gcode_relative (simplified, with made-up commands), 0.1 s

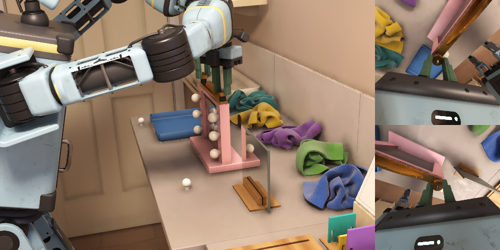R 526 -96 242, 1 -1 -100, 58 -82 1, 25. L 526 120 240, 0 0 -100, -92 -39 0, 25. Base. Camera 186 -1296 586, 18 92 -33, 97 -21 -6

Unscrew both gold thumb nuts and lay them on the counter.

T1 G91 G1 X0.0 Y0.0 Z0.0 A0.0 B0.0 C0.0 S0.3
T2 G91 G1 X0.0 Y0.0 Z0.0 A0.0 B0.0 C0.0 S0.0
